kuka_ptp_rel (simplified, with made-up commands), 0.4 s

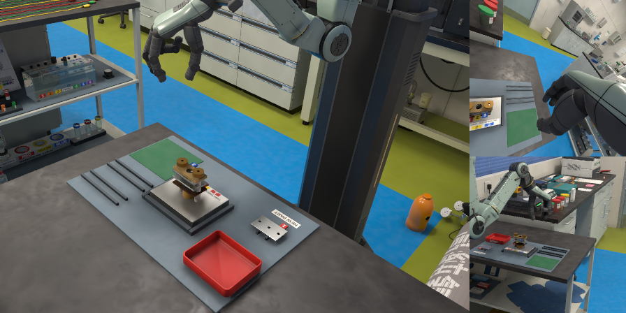R joints 12 1 129 -15 -96 18, 512 -130 251, -1 0 -100, 80 -60 -1, 41, tips 20 25 149, 30 84 150, 8 86 150, -13 48 80. Torso joints 762. Base. Camera 1066 585 641, -61 -57 -56, -71 70 8

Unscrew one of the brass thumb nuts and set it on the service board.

PTP_REL {A1 -15.70, A2 4.39, A3 -13.67, A4 -17.54, A5 -4.52, A6 31.57}
GRIP(22.0)
SET_thumb({thumb_x 1.0, thumb_y 12.4, thumb_z -2.9})
SET_index({index_x 0.0, index_y -8.0, index_z -2.0})
SET_middle({middle_x 0.0, middle_y -8.6, middle_z -2.0})
SET_ring({ring_x 0.3, ring_y -0.3, ring_z -2.4})
